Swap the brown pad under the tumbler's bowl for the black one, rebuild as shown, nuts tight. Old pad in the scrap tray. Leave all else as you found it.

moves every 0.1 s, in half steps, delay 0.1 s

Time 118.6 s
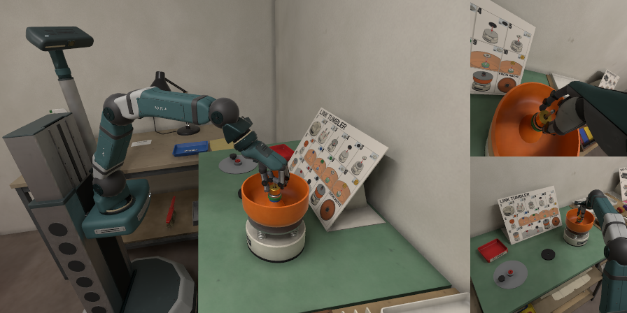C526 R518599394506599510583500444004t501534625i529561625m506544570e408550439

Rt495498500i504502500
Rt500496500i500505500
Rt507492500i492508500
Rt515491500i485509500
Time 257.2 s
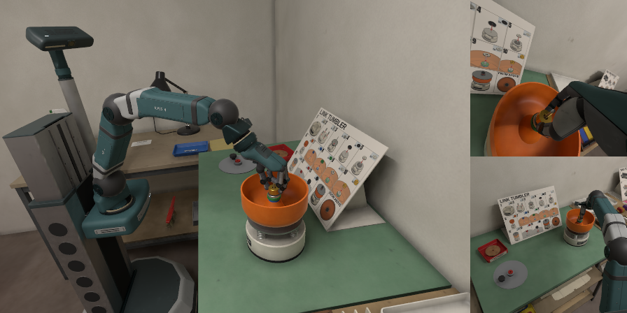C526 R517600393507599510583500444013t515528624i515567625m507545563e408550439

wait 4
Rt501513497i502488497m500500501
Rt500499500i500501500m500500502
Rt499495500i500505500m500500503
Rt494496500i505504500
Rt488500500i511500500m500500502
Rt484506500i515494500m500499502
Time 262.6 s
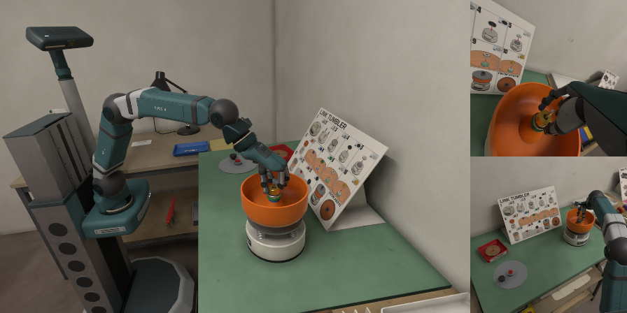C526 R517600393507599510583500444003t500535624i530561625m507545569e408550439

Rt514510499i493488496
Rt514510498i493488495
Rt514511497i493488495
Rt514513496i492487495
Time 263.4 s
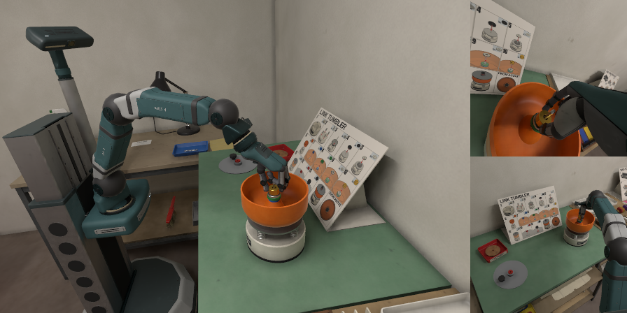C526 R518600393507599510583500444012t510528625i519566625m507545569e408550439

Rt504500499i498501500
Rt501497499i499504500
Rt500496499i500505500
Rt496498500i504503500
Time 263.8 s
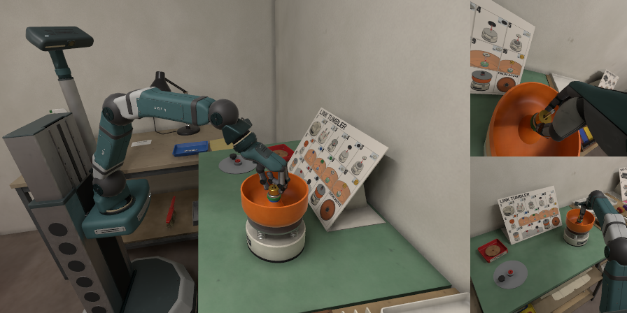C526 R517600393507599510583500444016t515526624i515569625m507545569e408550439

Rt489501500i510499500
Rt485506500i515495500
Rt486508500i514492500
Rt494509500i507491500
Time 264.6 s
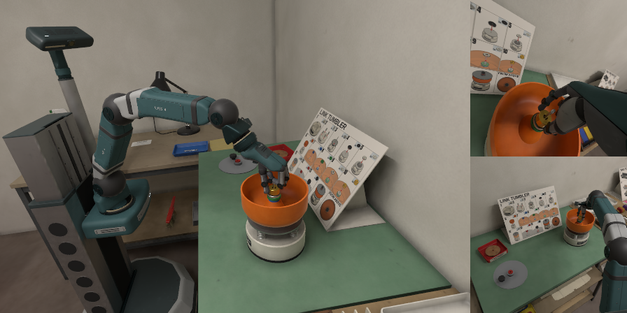C526 R517600393507599510583500444003t500535624i530560625m507545569e408550439

Rt514510498i494488496
Rt513512497i493488495
Rt514513496
Rt514514495i493487494
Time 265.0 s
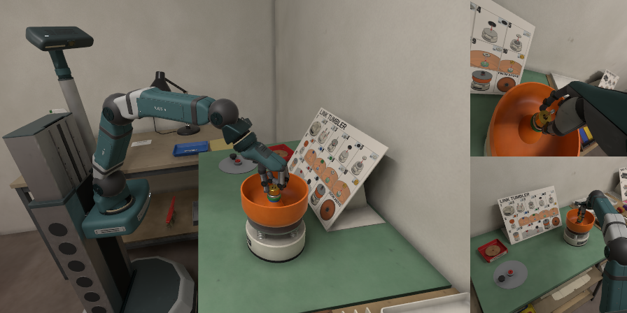C526 R517600393507599510583500444008t504531625i526563625m507545569e408550439

Rt514515495i493486495
Rt514516495
Rt512518494i496485495
Rt505501499i496501499
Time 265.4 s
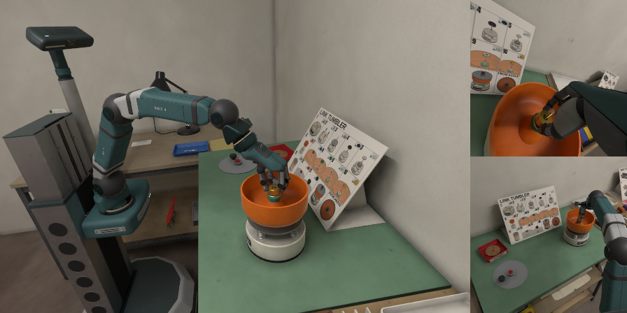C526 R518600393507599510583500444013t512528625i518566625m507545569e408550439

Rt502499499i497503500
Rt500496499i499505500
Rt498497500i502503500
Rt492499500i508501500
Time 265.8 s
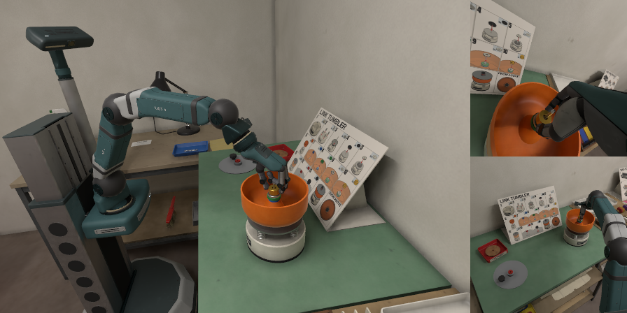C526 R517600393507599510583500444018t514525624i515570625m507545569e408550439

Rt486504500i513496500
Rt485508500i515493500
Rt490509500i509492500
Rt500511500i501490499
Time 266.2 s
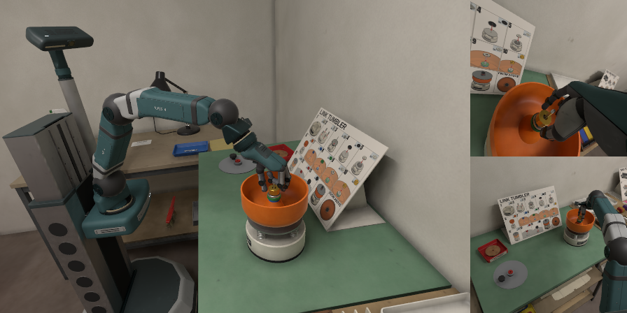C526 R517600393507599510583500444012t499528624i530566625m507545569e408550439

Rt509515498i494486496
Rt513516498i492484495
Rt514510499i493488496
hold
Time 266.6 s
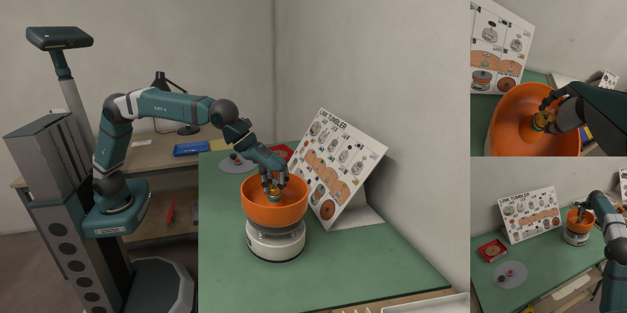C526 R517600393507599510583500444003t500535624i530560625m507545569e408550439

Rt514510498i493488495
Rt514512497i493488495
Rt515513495i493487494
Rt515514495i493487494
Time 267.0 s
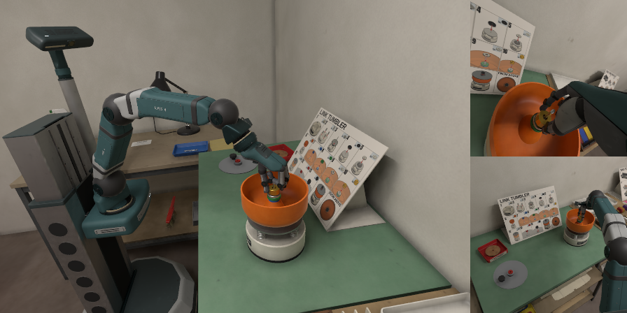C526 R517600393507599510583500444008t504531625i525563625m507545569e408550439

Rt514516494i494486494
Rt513517495i495485495
Rt511518494
Rt504499499i497502500
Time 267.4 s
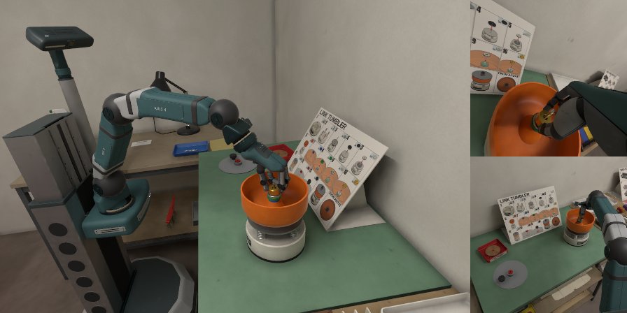C526 R518600393507599510583500444013t512528625i517566625m507545569e408550439

Rt502496499i499505500
Rt499496499i500505500
Rt494498500i505502500
Rt488502500i511498500
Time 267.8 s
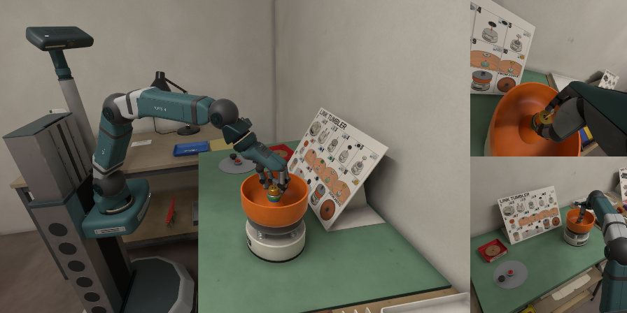C526 R517600393507599510583500444019t515524624i516571625m507545569e408550439

Rt485506500i515494500
Rt487508500i513492500
Rt496510500i505491499
Rt505514499i496487497
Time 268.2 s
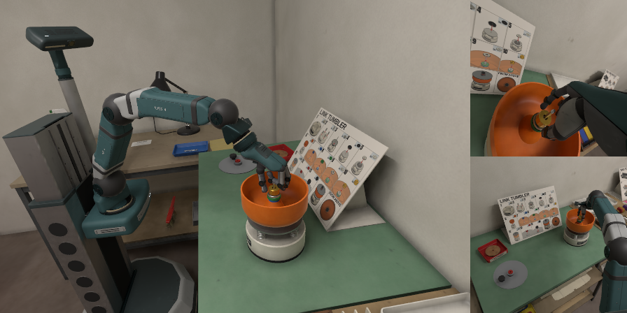C526 R517600393507599510583500444010t498529624i532565625m507545569e408550439

Rt512516498i491484495
Rt514510499i492488496
hold
Rt514510499
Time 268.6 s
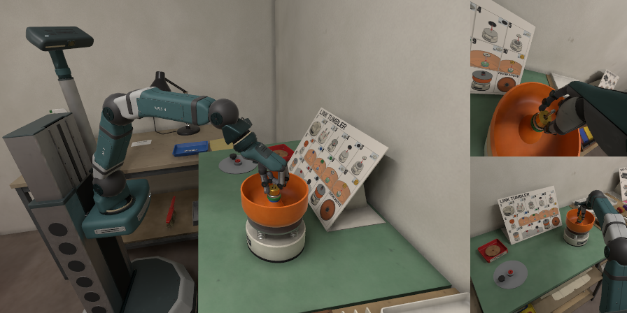C526 R517600393507599510583500444004t501534624i528561625m507545569e408550439

Rt514512497i494488495
Rt514513496i493488495
Rt514514495i492487494
Rt514515495
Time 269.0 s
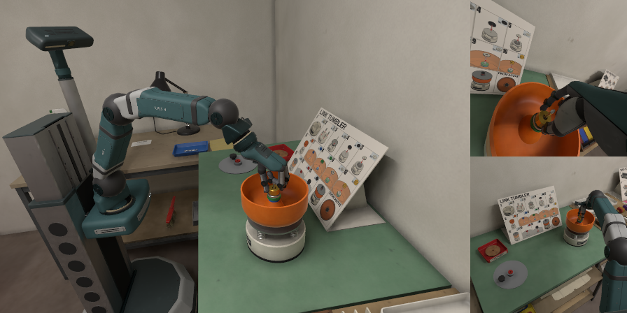C526 R517600393507599510583500444009t506530625i524564625m507545569e408550439

Rt513517494i495485494
Ri497485495
Rt503500499i496501500
Rt501497499i498504500
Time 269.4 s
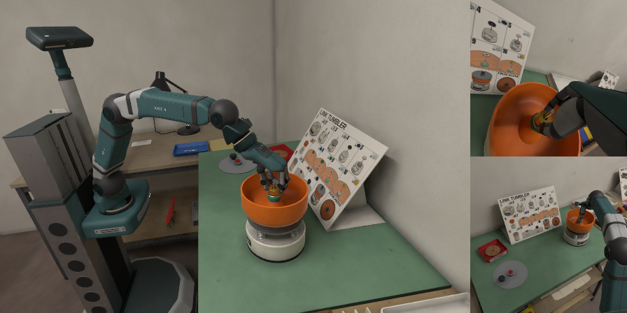C526 R518600393507599510583500444013t514528625i516566625m507545569e408550439

Rt500496499i500505500
Rt497497500i503503500
Rt491500500i509500500
Rt485505500i514496500
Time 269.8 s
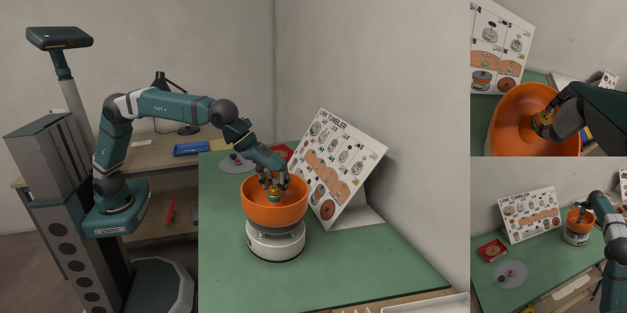C526 R517600393507599510583500444019t513524624i517571625m507545569e408550439

Rt485508500i514493500
Rt492509500i509492500
Rt502512500i499489499
Rt511516498i493485496
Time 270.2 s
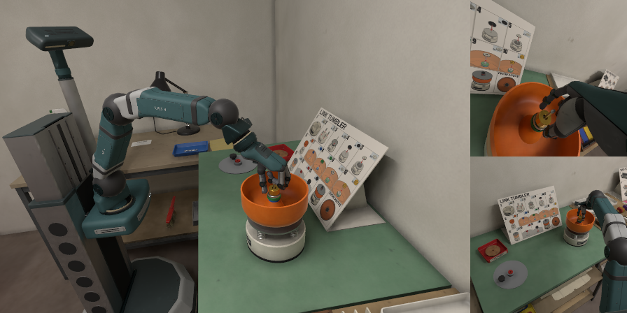C526 R517600393507599510583500444008t498532624i532563625m507545569e408550439

Rt513516498i492484495
Rt514510499i493488496
Rt514509499
Rt515510498i493488495
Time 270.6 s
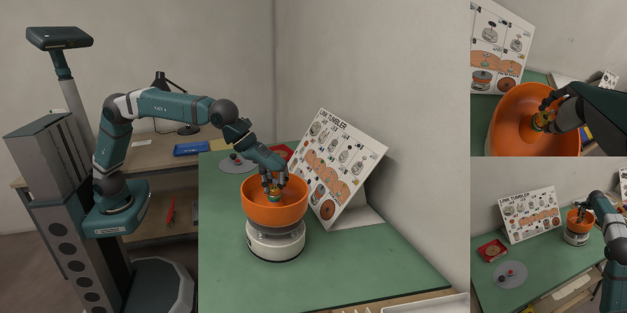C526 R517600393507599510583500444004t501534625i529561625m507545569e408550439

Rt515512496i493488494
Ri493487494
Rt514515494i492487494
Rt513516495
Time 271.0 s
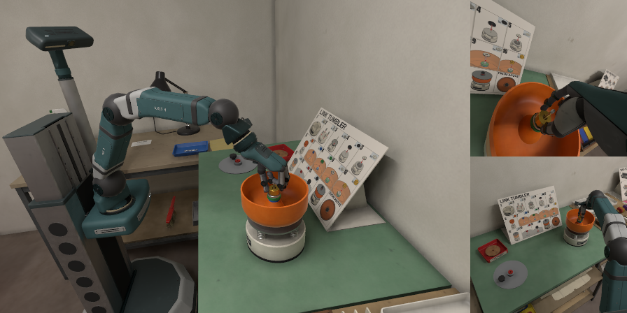C526 R517600393507599510583500444010t507530625i524564625m507545569e408550439

Rt512517494i495485495
Rt510518494
Rt503499499i498503500
Rt501496499i500506500
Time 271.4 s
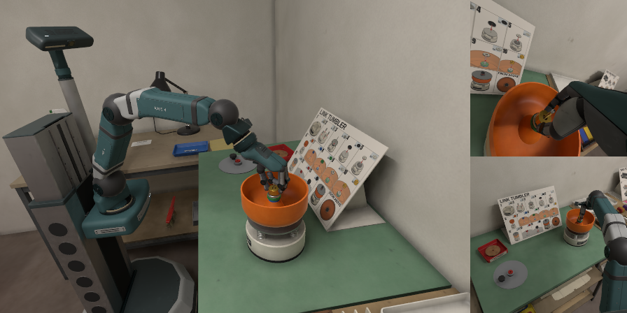C526 R517600393507599510583500444013t515528625i515566625m507545569e408550439

Rt498496499i501505500
Rt493498500i507502500
Rt486503500i512497500
Rt484507500i515493500
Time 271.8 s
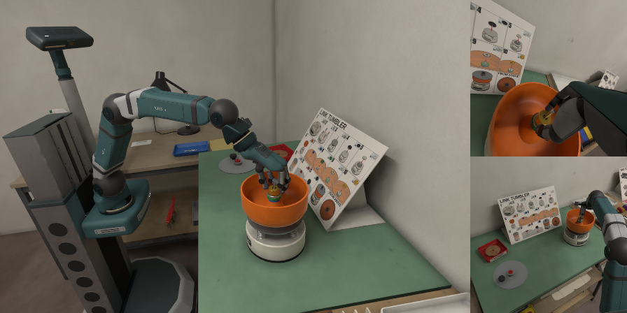C526 R517600393507599510583500444019t511524624i519571625m507545569e408550439

Rt488509500i511492500
Rt498510500i503490499
Rt508514499i495487497
Rt513516498i491484495
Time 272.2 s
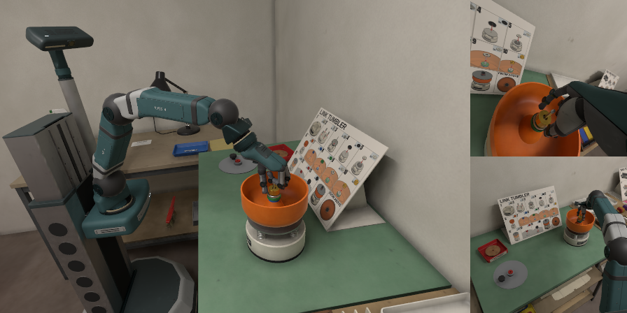C526 R517600393507599510583500444005t498534624i531561625m507545569e408550439

Rt515510499i493488496
Ri493489496
Rt514510498
Rt514512497i493488495
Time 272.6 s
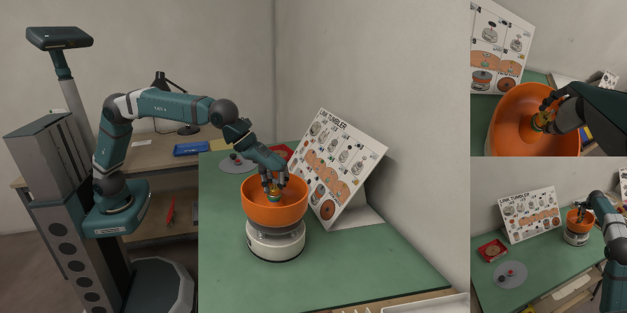C526 R517600393507599510583500444006t503532625i528562625m507545569e408550439

Rt514513496i493487495
Rt514514495i493487494
Rt513516494i494486494
Rt512517494i496485495
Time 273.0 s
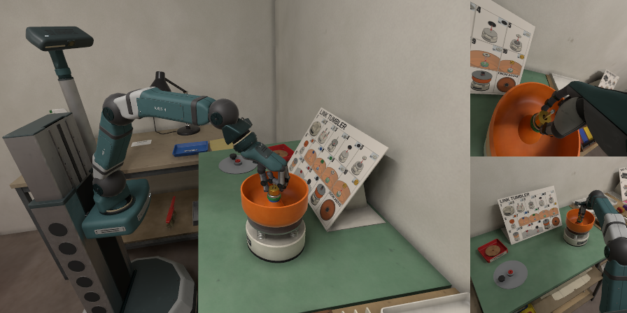C526 R517600393507599510583500444011t509529625i521565625m507545569e408550439

Ri497485495
Rt503500499i497502500
Rt501497499i498505500
Rt500496499i500505500
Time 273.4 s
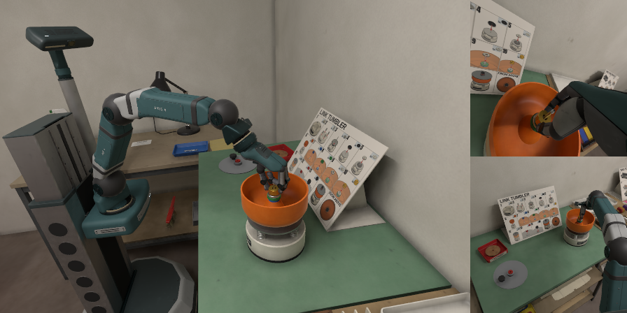C526 R517600393507599510583500444014t515527624i515567625m507545569e408550439

Rt496497500i504503500
Rt489501500i510499500
Rt485506500i515495500
Rt486508500i514492500
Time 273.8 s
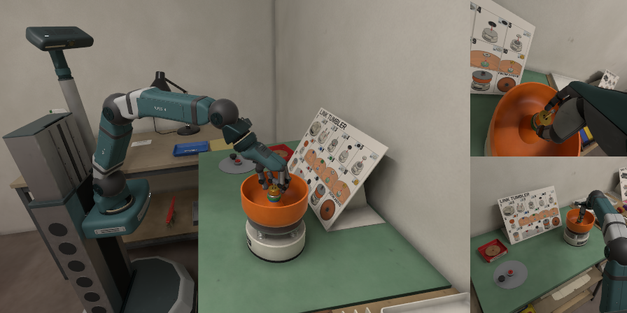C526 R517600393507599510583500444018t508525624i522570625m507545569e408550439

Rt494509500i506491500
Rt504512500i497488498
Rt512516498i492485495
Rt515511499i493487496
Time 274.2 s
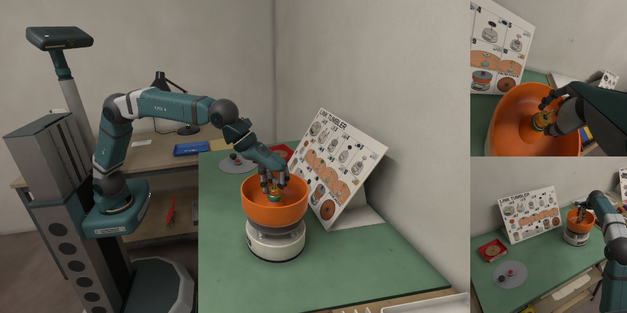C526 R517600393507599510583500444004t499534624i530560625m507545569e408550439

Ri493488496
hold
Rt513512497i492488495
Rt514513496
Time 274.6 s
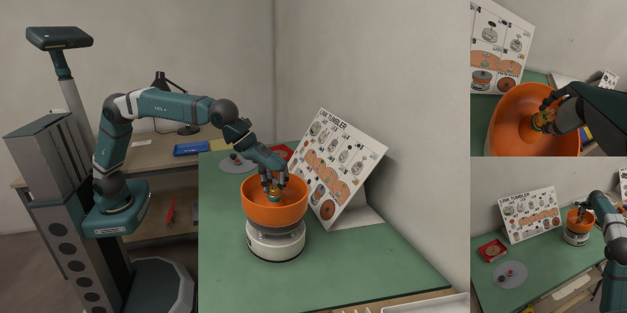C526 R517600393507599510583500444006t503532625i528562625m507545569e408550439

Rt514514495i492487494
Rt514515494
Ri494485494
Rt511518494
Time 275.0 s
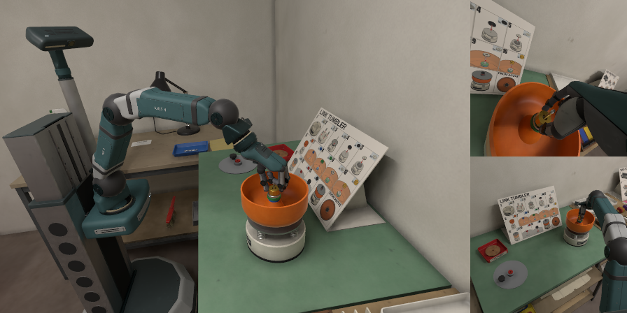C526 R518600393507599510583500444012t510528625i520565625m507545569e408550439

Rt503500500i496501500
Rt501498499i498504500
Rt500496499i499506500
Rt498497499i502504500
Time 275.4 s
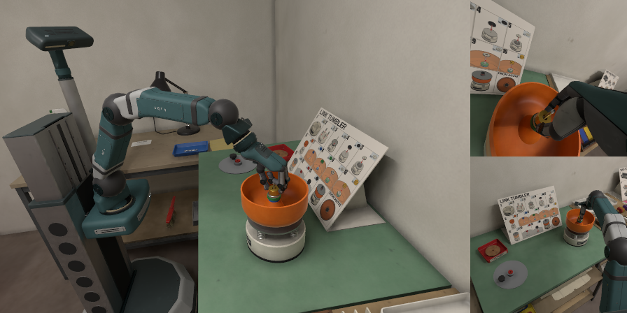C526 R517600393507599510583500444016t514526624i515569625m507545569e408550439

Rt492499500i508501500
Rt486504500i513496500
Rt485508500i515492500
Rt490509500i510491500
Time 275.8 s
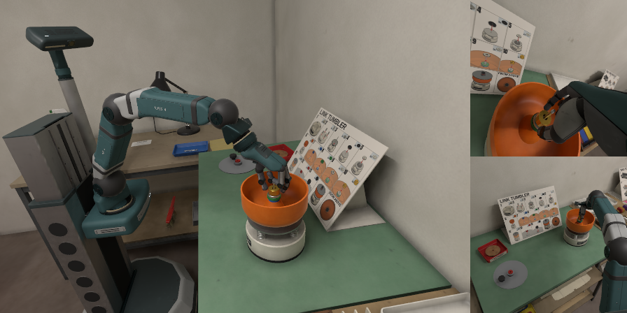C526 R517600393507599510583500444017t504526624i525569625m507545569e408550439

Rt500511500i501490499
Rt509515499i494486497
Rt513516498i491484495
Rt514510499i493488496
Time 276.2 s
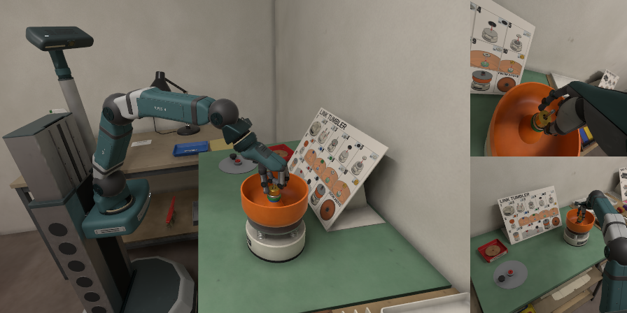C526 R517600393507599510583500444003t500534624i530560625m507545569e408550439

Rt514510498
Rt514511498i493488495
Rt515512497
Rt514513496i492487494
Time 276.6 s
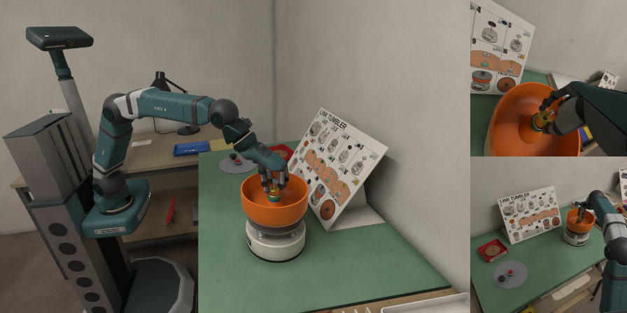C526 R517600393507599510583500444007t503532625i527562626m507545569e408550439

Rt515514495i493486494
Rt514516494i493485494
Rt512517494
Rt510518494i498484495
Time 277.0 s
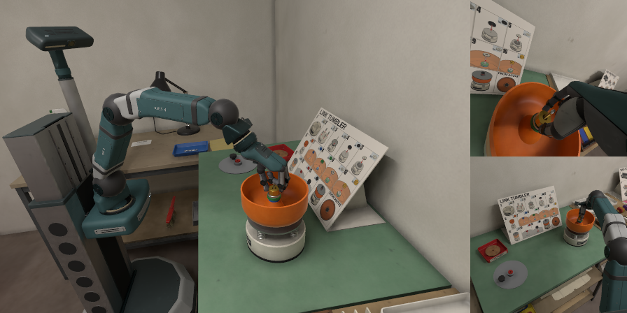C526 R518600393507599510583500444012t512528625i518566625m507545569e408550439

Rt502500500i498502500
Rt501497499i499505500
Rt499496499i500505500
Rt495498500i505503500
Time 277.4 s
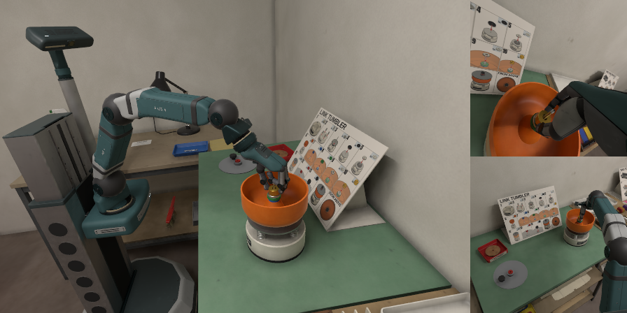C526 R517600393507599510583500444016t515526624i515569625m507545569e408550439

Rt488501500i511499500
Rt484506500i515494500
Rt486508500i513492500
Rt496510500i505491499
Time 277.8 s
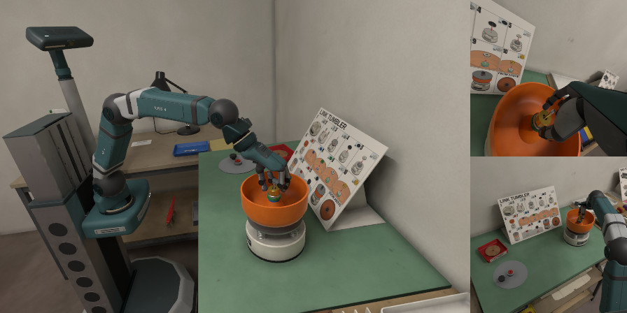C526 R517600393507599510583500444014t501527624i529568625m507545569e408550439

Rt506514499i496487497
Rt512517498i491484495
Rt514511499i492488496
Rt514510499
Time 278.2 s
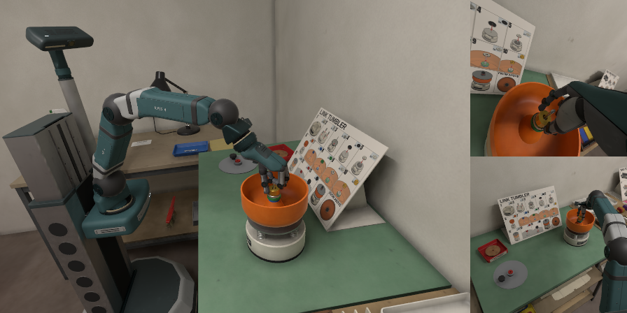C526 R517600394507599510583500444003t500534625i530561625m507545569e408550439

Rt514510498
Rt514512497i493488495
Rt514513496
Rt515514495i493487494
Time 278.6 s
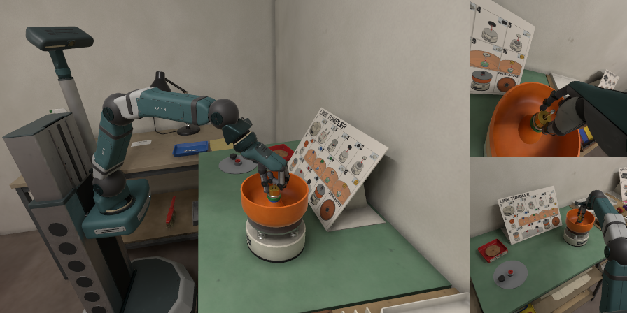C526 R517600393507599510583500444008t504531625i526563625m507545569e408550439

Ri494486494
Rt513517494i494485494
Rt511518494i496484495
Rt504500499i497501500
